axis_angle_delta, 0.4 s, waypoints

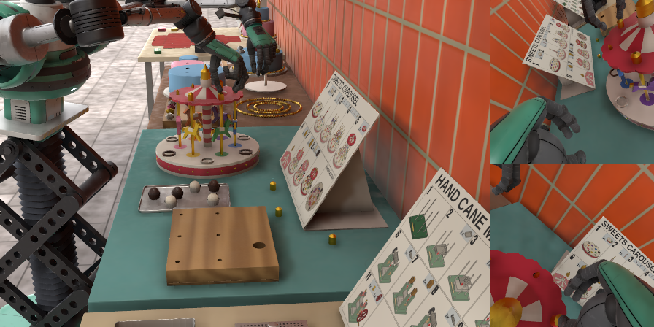R 505 89 197, 0 0 -100, 94 34 0, 27, tips 15 25 124, 24 67 125, 6 67 125, -10 40 66, -22 39 59. L 533 377 183, -1 0 -100, -64 77 0, 25, tips 15 -27 124, 24 -67 125, 6 -67 125, -10 -40 66, -21 -39 60. Base. Camera 858 -1389 573, -19 91 -37, 98 20 -1

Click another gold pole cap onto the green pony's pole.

right position: -0.1 -0.1 0.9; rotation: 0.23 -0.97 -0.12 0.2; gripper: 2.7; thumb: 0.1 0.0 0.0; index: 0.0 0.0 0.0; middle: 0.0 0.0 0.0; ring: 0.0 0.0 0.0; little: 0.0 0.0 0.0
left position: 0.0 0.0 0.0; thumb: 0.0 0.0 0.0; index: 0.0 0.0 0.0; middle: 0.0 0.0 0.0; ring: 0.0 0.0 0.0; little: 0.0 0.0 0.0
base: 0.0 0.0 0.0
